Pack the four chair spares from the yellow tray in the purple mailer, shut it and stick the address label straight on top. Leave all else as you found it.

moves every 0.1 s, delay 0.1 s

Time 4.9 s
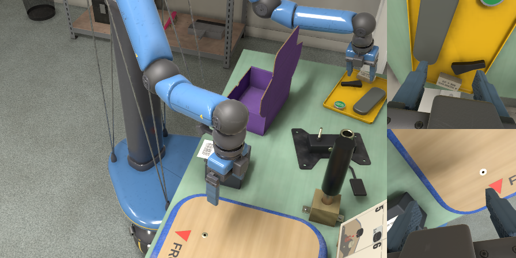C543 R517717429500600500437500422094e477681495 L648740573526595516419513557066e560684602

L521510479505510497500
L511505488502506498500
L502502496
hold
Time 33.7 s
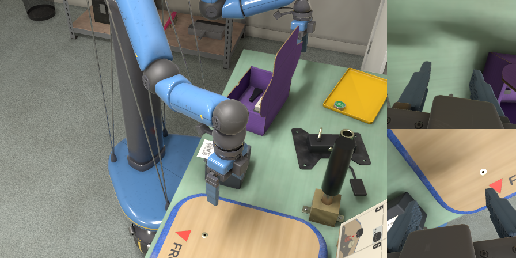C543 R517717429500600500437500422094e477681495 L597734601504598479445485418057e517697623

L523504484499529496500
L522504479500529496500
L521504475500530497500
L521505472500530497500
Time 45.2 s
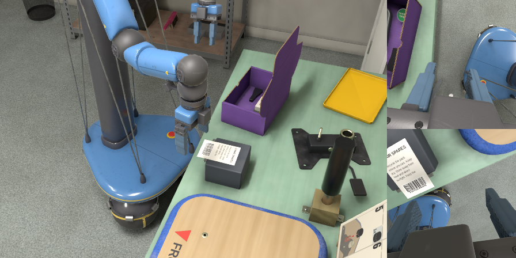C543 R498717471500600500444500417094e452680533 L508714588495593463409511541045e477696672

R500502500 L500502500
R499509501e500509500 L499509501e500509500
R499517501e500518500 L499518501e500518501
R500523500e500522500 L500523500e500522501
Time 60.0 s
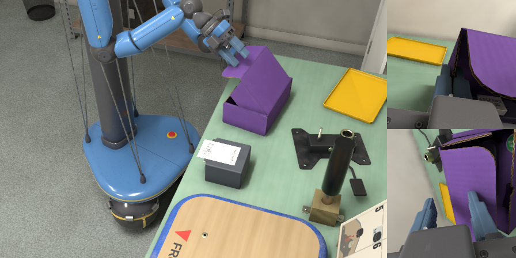C543 R538710557570560461448580529047e425710574 L562730583587503451451500413007e472708679

hold
hold
hold
hold
L489500507
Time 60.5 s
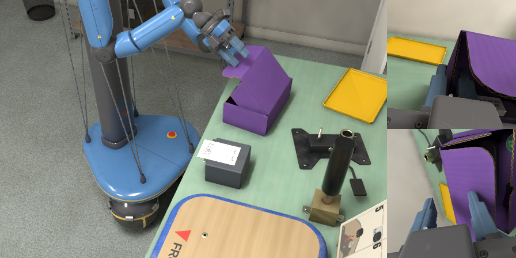C543 R538710557570560461448580529047e425710574 L562730583587503451451500413018e472708679

L478499513501500501500
L473499518502499503500
L474499520504498507500
L483500519506497511500
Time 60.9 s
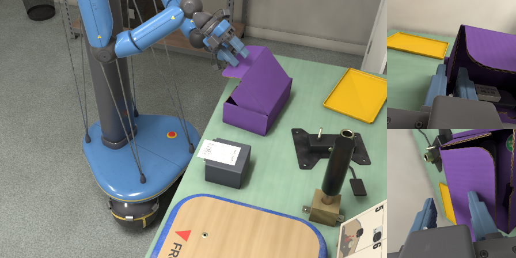C543 R538710557570560461448580529047e425710574 L552730591587510452452500412018e470705690

L493500516508496515500
L501500515509498517500
L506501515509501516500
L511500515508503514500
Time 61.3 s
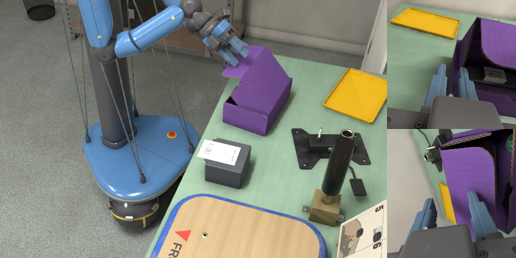C543 R538710557570560461448580529047e425710574 L551730597584533457455500411018e468703694

L516498514507506512500
L519498510507508511500
L521497505507510510500
L523497499507513509500
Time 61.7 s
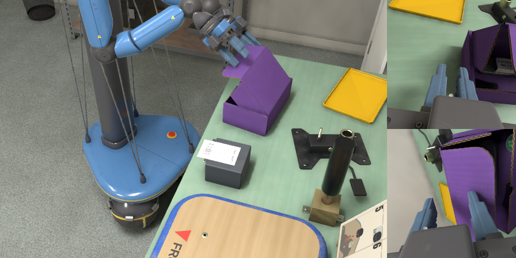C543 R538710557570560461448580529047e425710574 L558729603573552455447501415018e459704687

L525497491506515507500
L526497484506517506500
L527497480506518506500
L526497479506518505500
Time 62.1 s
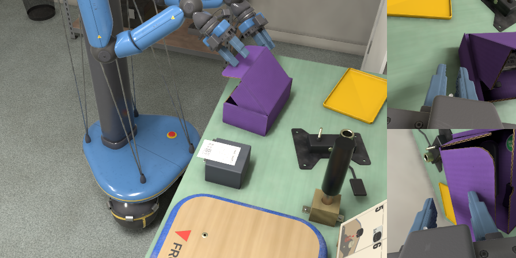C543 R538710557570560461448580529047e425710574 L569728598555563445428501430018e468708672

L523498477506518504500
L520499473505518504500
L516501467505518504500
L511503462505518503500
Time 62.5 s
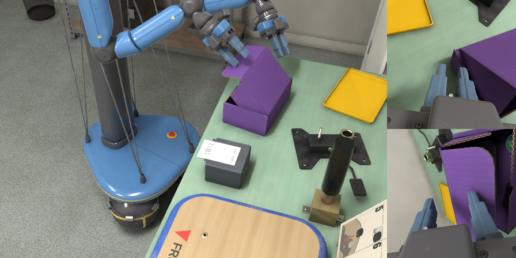C543 R538710557570560461448580529047e425710574 L579727587534571438412501453018e489709660

L505505455505518501500
L501506451504518501500
L500507449504518501500
L500507449504518501500
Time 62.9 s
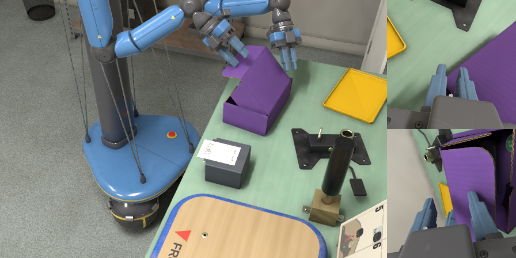C543 R538710557570560461448580529047e425710574 L582730567514576437402501479018e506705648

L500507450504518501500
L499508452504518500500
L495512457504519500500
L490516464503519500500
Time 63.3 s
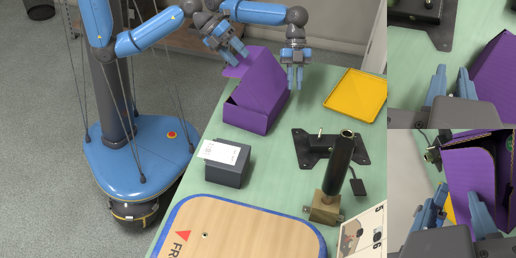C543 R538710557570560461448580529047e425710574 L581734545496580440400501508018e520695632

L486521471502518500500
L482524477501517500500
L481521486501514499500
L482515493500511499500
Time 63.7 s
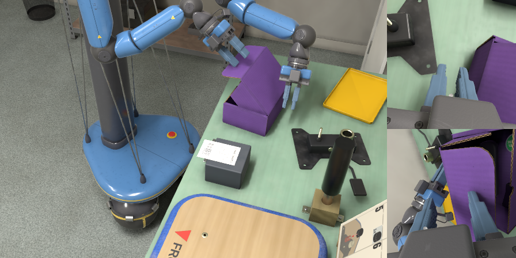C543 R538710557570560461447580530047e425710574 L573744532479582447407500536018e529682618

L484509501500506500500
L486504505
L492502505
hold
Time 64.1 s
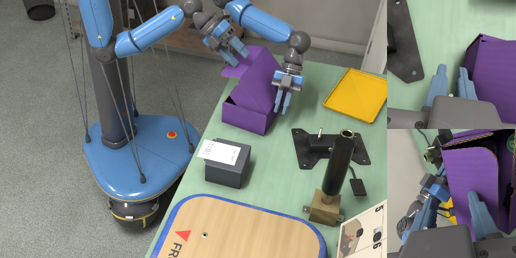C543 R538710557570560461447580530047e425710574 L569746533477582447409501541016e526684619

L497502502
L497502502
R500502500
R498510501
R496519502
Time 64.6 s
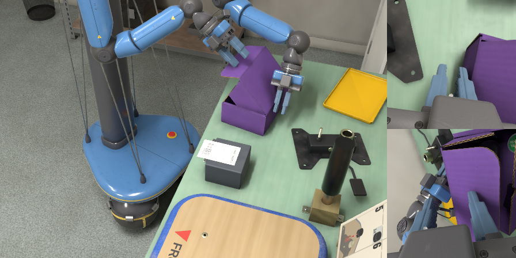C543 R538711557570560461448580530047e425710574 L568746533477582447409501542016e526685619

R496524502
R499525501
R503522498
R507518496
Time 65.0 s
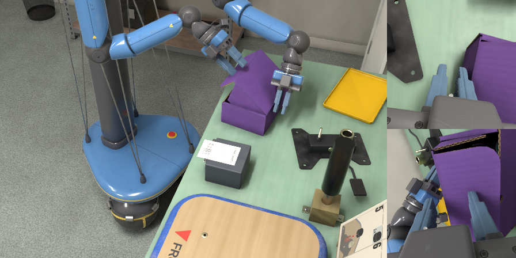C543 R536720557570560461448580530047e420710574 L568746533477582447409501542016e526685619

R508514496
R506512497
R502511499
R498511501500500500500
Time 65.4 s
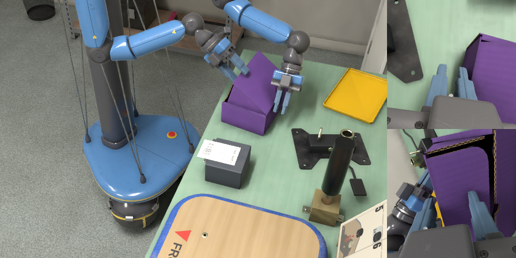C543 R539726556569561461447580530048e420710574 L568746533477582447409501542016e526685619

R496511502502500504500
R495513503505500509500
R495513503507500513500
R493518504508500515500
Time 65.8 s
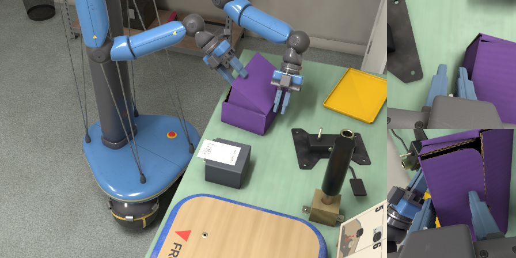C543 R537729557565567464442574533050e421710574 L568746533477582447409501542016e526685619

R491527505509500516500
R491535505508499515500
R490546505506499513500
R490555505
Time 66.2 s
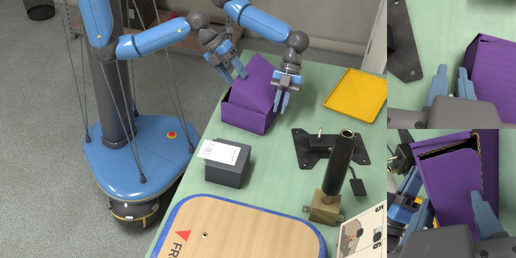C543 R536730558558575467435566537056e426709574 L568746533477582447409502542015e526684619

R502502499500500500500 L502502499500500500500
R503500498501500503495
R505506498504500506500
hold
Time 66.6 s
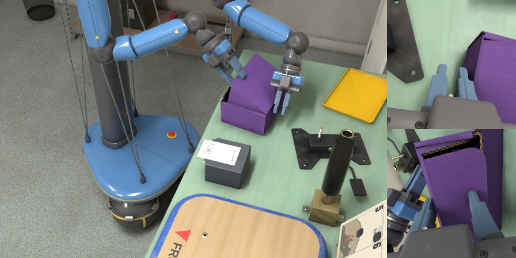C543 R536730557561572465438570535050e423710574 L569747533477582447409502542017e526685620

hold
hold
hold
hold
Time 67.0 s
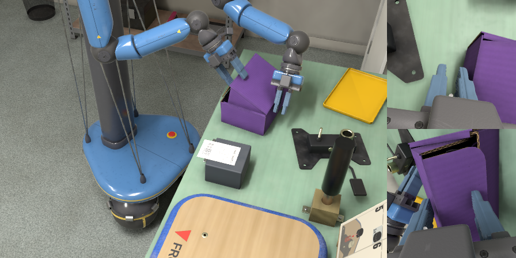C543 R536731558558574467436567537056e425710574 L569746533477582447409502542017e526685620

hold
hold
R501495499497499496500
R502490498495499492500
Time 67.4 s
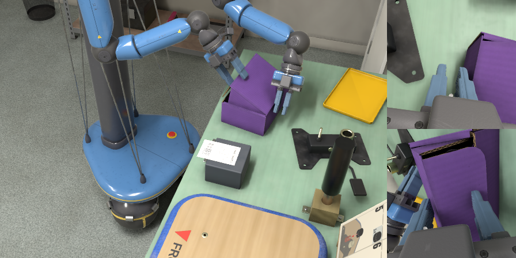C543 R536730558559574467436567537056e425710574 L569746533477582447409502542017e526685620

R503488497495499491500
R505489496495499491500
R507493495496500492500
R508497495497500494500
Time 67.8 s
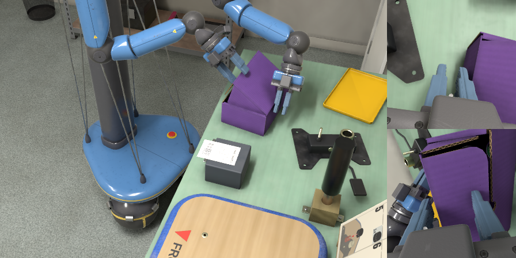C543 R538726556568564463444577531056e421710574 L569746533477582447409502542017e526685620

R506499496
R503499498499500498500
R501499499499500499500
R501500500
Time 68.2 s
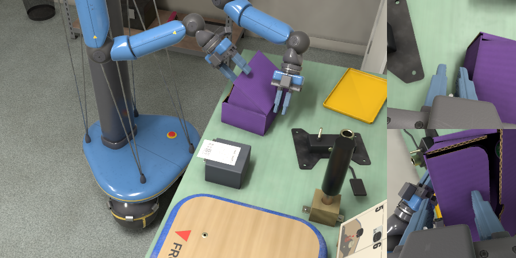C543 R539725555570561462447580529056e421710574 L569746533477582447409502542017e526685620

R501500500499500499491
R501502500
R500505500
R499507500500500500500
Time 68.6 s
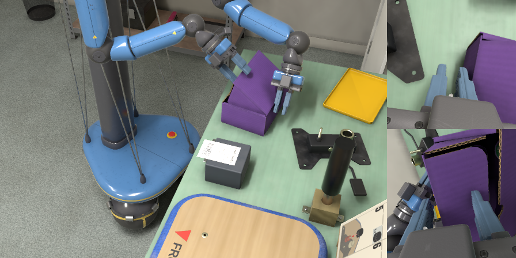C543 R539726555570560462447580529056e421710574 L569746533477582447409502542017e526685620

R498509501
R498511501501500501500
R498512501
R498510501501500501500
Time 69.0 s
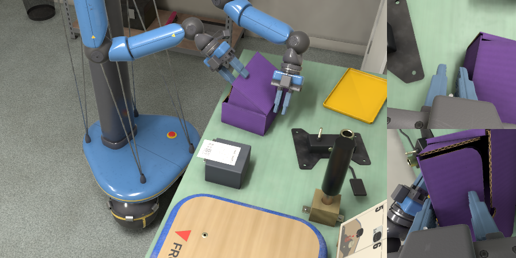C543 R538730556570561462447579529048e419710574 L569746533477582447409502542017e526685620

R498509501501500502500
R500507500
hold
hold
